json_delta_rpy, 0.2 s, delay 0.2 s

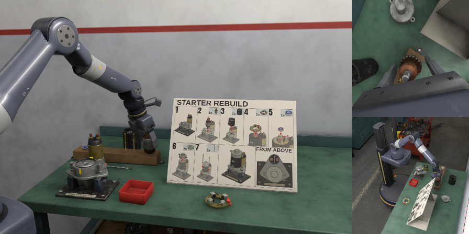R 676 -137 88, 27 -16 -95, -51 -86 0, 78. Camera -300 -674 495, 88 38 -27, 39 -92 -2

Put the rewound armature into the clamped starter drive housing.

{"arm": {"position": {"x": 0.5, "y": -0.5, "z": 0.0}, "rotation": {"roll": -0.2, "pitch": -0.2, "yaw": 0.0}, "grip": 0.31}}
